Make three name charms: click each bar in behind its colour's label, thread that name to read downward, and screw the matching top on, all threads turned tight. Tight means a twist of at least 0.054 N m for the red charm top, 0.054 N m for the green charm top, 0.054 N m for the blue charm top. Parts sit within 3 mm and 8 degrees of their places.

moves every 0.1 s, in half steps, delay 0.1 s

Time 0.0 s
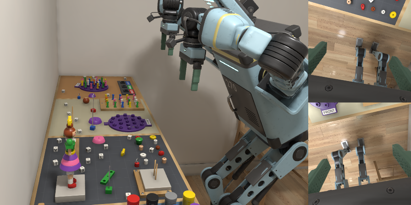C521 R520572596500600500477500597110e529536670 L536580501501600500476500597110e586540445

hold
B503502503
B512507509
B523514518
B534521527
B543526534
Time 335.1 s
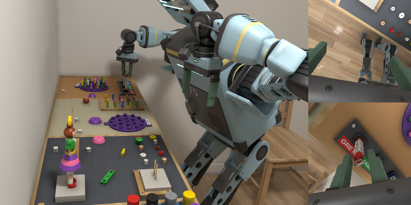C521 R473623663500600499400500510028e546572686 L539580466501600500450501587110e594545416

R500500500500394500500e500504500
R500500500500394500500
R500500500500418500500e500504500
R500500500500462500500
hold
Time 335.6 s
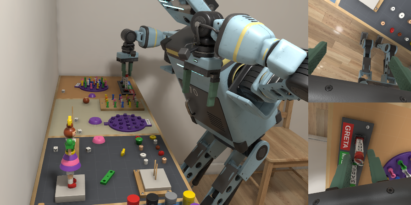C521 R473623663500600499422500438028e546572686 L539580466501600500450501587110e594545416

hold
R500500500500500500481
hold
hold
hold
hold
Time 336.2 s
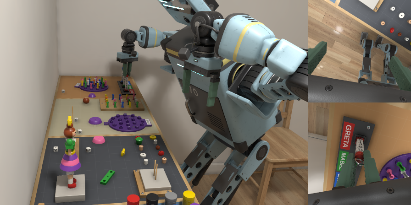C521 R473623663500600499422500438015e546572686 L539580466501600500450501587110e594545416

R500500500500500500494
R500500500500524500500
R498500499500566500500e502502501
R498500499500594500500
R498500499500604500500e500494500
R498500499500606500500e500498500
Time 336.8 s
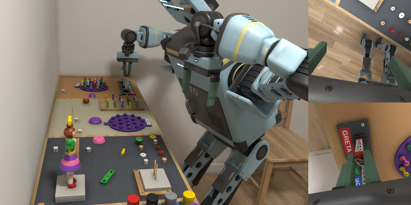C521 R473623663501600499400501495015e546571686 L539580466501600500450501587110e594545416

R498500499500604500500
R498500499500604500500e500494500
R498500499500606500500e500498500
R498500499500606500500
R498500499500606500500e502498501
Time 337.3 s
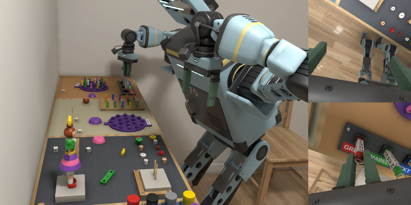C521 R473623663501600499440501580015e546570686 L539580466501600500450501587110e594545416

R498500499500604500500
R497500500500604500500e502498501
R497500500499606502500
R497500500500606500500e500496500
R497500500500604500500
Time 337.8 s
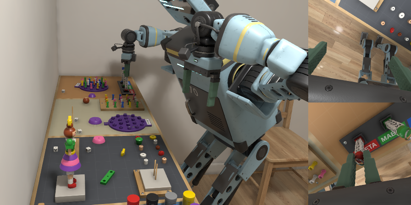C521 R473623663501600499534501594015e546569686 L539580466501600500450501587110e594545416

R497500500502606501500e500496500
R497500500502606501500
R497500500500606500500e500496500
R497500500500604500500
R497500500502604501500e500496500
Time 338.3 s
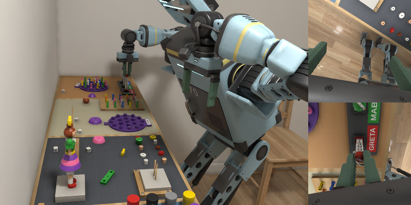C521 R473623663501600499594499533015e546567686 L539580466501600500450501587110e594545416

R499500502502606501500
R497500500499608502500e503496500
R498502499499608502500e498500499
R497502500500608500500
R499500502500584500500e498494499
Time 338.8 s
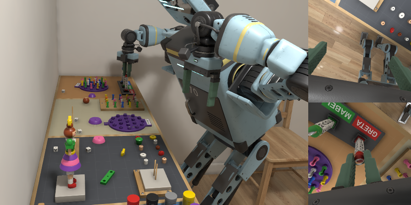C521 R473623663500600499573499432016e546565686 L539580466501600500450501587110e594545416

R499500502500540500500
R500500500500510500500
hold
hold
R500500500500500500513
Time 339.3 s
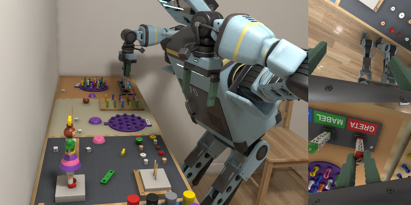C521 R473623663500600499560499420015e546565686 L539580466501600500450501587110e594545416

hold
hold
hold
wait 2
R500474500
R500444500
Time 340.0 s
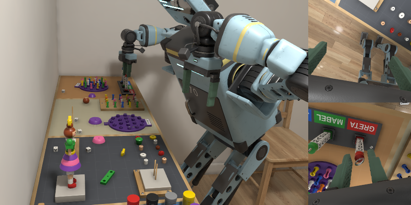C521 R473621663500600499560499420028e546565686 L539580466501600500450501587110e594545416

R500428500e500490500
R500428500e493490499
R500438500e490492500
R500454500
R500476500
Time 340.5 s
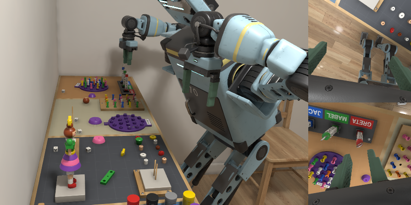C521 R473604663500600499560499420028e545562686 L539580466501600500450501587110e594545416

hold
hold
hold
hold
hold
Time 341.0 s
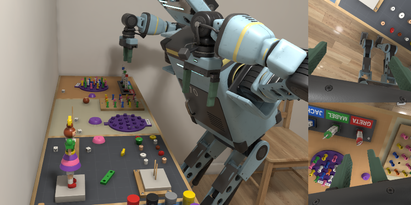C521 R473603663500600499560499420028e545562686 L539580466501600500450501587110e594545416

hold
hold
hold
hold
hold
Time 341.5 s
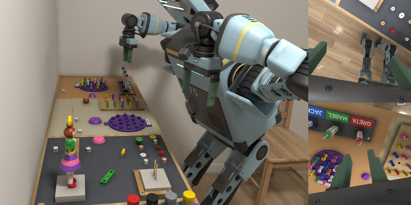C521 R473603663500600499560499420028e545562686 L539580466501600500450501587110e594545416

done
